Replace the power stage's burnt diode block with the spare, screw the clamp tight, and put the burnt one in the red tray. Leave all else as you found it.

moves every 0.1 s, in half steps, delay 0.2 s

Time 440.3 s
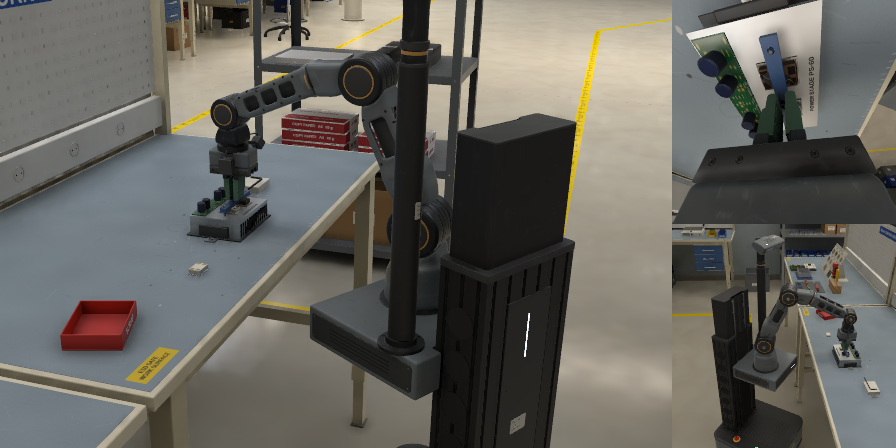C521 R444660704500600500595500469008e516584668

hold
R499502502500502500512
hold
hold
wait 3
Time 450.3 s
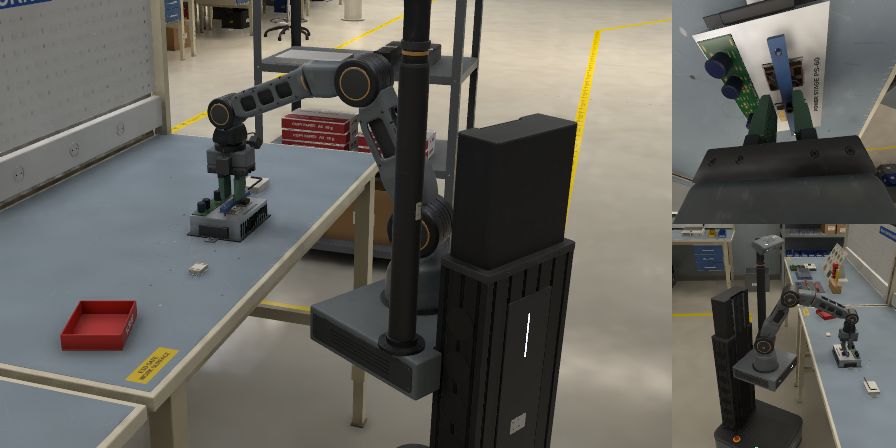C521 R443660706501600499595499469022e514585670

R523500477
R504498466
R496500458
R493500461
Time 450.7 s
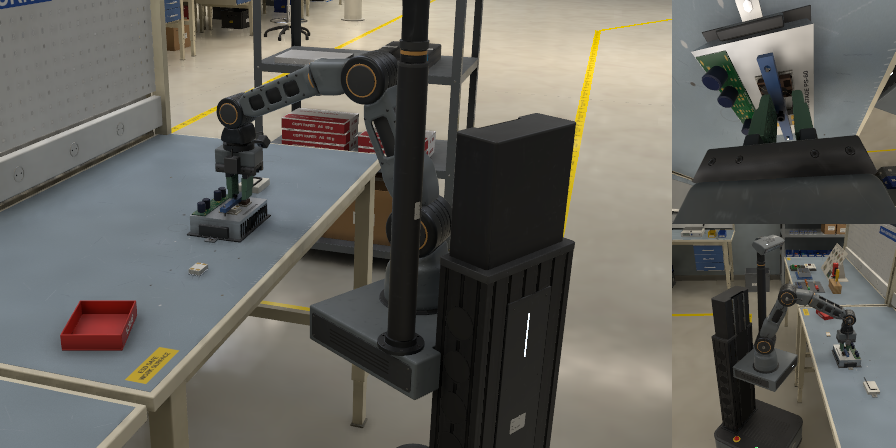C521 R447660707499600500595501469022e518584669

R480500480
R469500502
R477502523
R498502533
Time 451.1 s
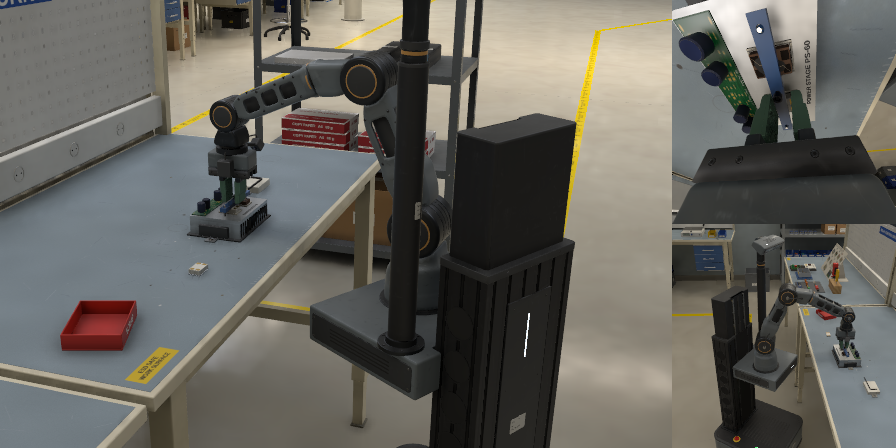C521 R443659700500600500595500469020e517584667

R504500542
R508500540
R520500520
R531498498
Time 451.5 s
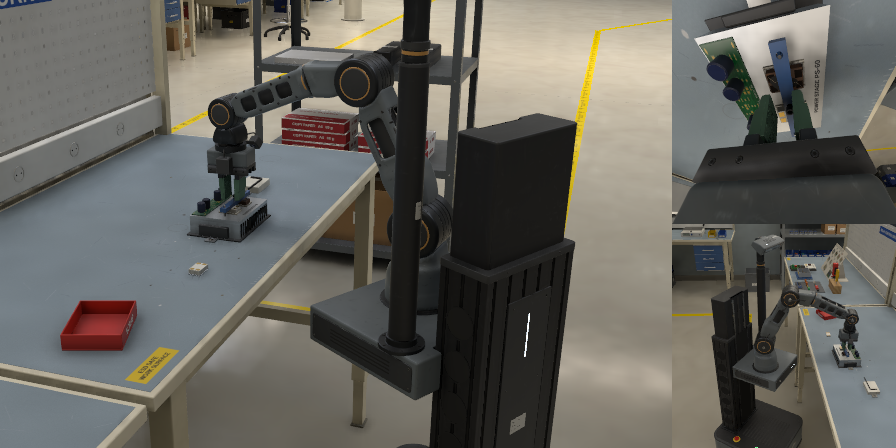C521 R444660707501600499595499469022e514585670

R522498479
R504498473
R492502480
R486500492
